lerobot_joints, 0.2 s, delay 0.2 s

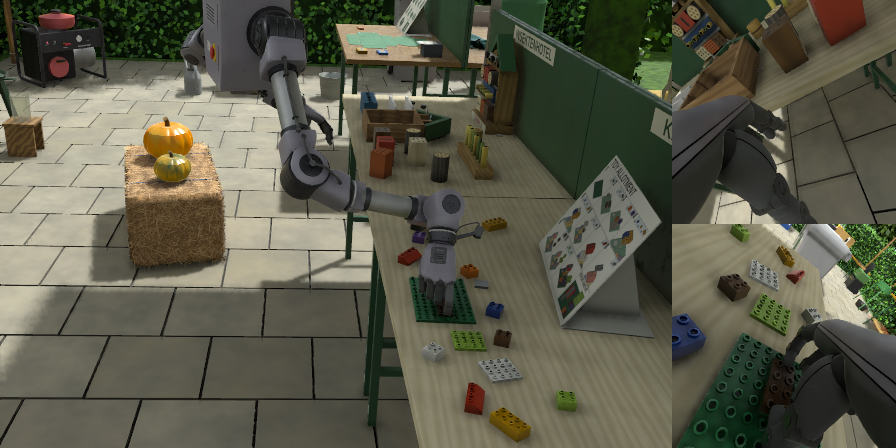R joints -8 44 81 10 -90 115, 297 -675 10, 0 -1 -100, -45 -89 1, 30, tips 16 17 108, 24 77 108, 5 45 63, -12 43 55, -28 40 51. L joints -39 59 111 24 -30 37, 344 481 24, 0 0 -100, -100 0 0, 96, tips 15 12 123, 26 -105 124, 5 -106 125, -16 -106 122, -40 -102 103. Torso joints 490. Base. Camera -387 -1923 819, 30 86 -40, 95 -31 4
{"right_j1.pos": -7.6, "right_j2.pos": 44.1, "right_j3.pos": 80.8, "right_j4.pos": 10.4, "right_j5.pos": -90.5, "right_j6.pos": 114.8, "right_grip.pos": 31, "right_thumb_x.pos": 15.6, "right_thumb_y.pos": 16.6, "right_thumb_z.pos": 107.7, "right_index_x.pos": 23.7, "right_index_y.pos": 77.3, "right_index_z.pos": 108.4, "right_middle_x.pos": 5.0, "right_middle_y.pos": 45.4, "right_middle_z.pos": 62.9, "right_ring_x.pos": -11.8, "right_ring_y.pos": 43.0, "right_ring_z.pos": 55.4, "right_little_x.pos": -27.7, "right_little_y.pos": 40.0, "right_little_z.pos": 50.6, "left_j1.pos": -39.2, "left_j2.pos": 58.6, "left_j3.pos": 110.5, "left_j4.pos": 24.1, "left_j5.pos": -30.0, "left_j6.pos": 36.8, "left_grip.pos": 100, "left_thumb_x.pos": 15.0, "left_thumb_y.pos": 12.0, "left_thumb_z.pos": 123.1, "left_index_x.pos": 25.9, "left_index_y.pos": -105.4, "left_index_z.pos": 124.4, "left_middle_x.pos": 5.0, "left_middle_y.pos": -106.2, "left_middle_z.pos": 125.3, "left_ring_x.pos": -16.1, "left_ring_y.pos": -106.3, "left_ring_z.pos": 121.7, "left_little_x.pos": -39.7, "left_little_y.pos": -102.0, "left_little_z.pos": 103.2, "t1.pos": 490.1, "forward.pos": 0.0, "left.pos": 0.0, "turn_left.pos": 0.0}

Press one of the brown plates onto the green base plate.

{"right_j1.pos": -7.7, "right_j2.pos": 42.2, "right_j3.pos": 79.6, "right_j4.pos": 9.3, "right_j5.pos": -89.3, "right_j6.pos": 114.0, "right_grip.pos": 15, "right_thumb_x.pos": 17.0, "right_thumb_y.pos": 34.8, "right_thumb_z.pos": 104.6, "right_index_x.pos": 22.6, "right_index_y.pos": 58.9, "right_index_z.pos": 102.4, "right_middle_x.pos": 5.0, "right_middle_y.pos": 45.4, "right_middle_z.pos": 62.8, "right_ring_x.pos": -11.6, "right_ring_y.pos": 42.6, "right_ring_z.pos": 56.0, "right_little_x.pos": -27.4, "right_little_y.pos": 39.6, "right_little_z.pos": 51.4, "left_j1.pos": -40.4, "left_j2.pos": 60.4, "left_j3.pos": 110.4, "left_j4.pos": 23.1, "left_j5.pos": -28.8, "left_j6.pos": 39.2, "left_grip.pos": 100, "left_thumb_x.pos": 15.0, "left_thumb_y.pos": 11.9, "left_thumb_z.pos": 123.1, "left_index_x.pos": 25.9, "left_index_y.pos": -105.4, "left_index_z.pos": 124.4, "left_middle_x.pos": 5.0, "left_middle_y.pos": -106.2, "left_middle_z.pos": 125.3, "left_ring_x.pos": -16.1, "left_ring_y.pos": -106.3, "left_ring_z.pos": 121.7, "left_little_x.pos": -39.7, "left_little_y.pos": -102.0, "left_little_z.pos": 103.2, "t1.pos": 488.9, "forward.pos": -0.1, "left.pos": -0.2, "turn_left.pos": 0.0}
